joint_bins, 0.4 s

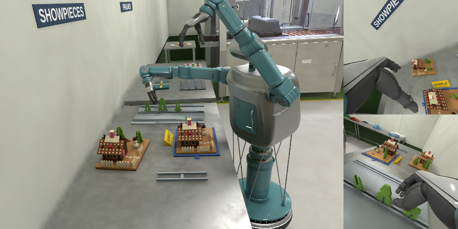R joints 103 59 -83 41 127 -102 -62, 517 -465 98, -31 20 -93, 54 84 0, 14, tips 15 32 124, 22 61 125, 4 62 126. L joints 160 -20 -47 6 54 -109 25, 496 9 525, 6 0 -100, -100 0 -6, 96, tips 15 12 123, 21 -106 124, 4 -106 125. Torso joints 204. Base. Camera 1139 1128 711, -38 -84 -39, -90 44 -6

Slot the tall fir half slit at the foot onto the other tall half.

126 128 129 127 129 129 127 39 128 128 128 128 128 128 128 128 128 128 128 128 129 128 128 128 255 128 128 128 128 128 128 128 128 128 128 128 128 128
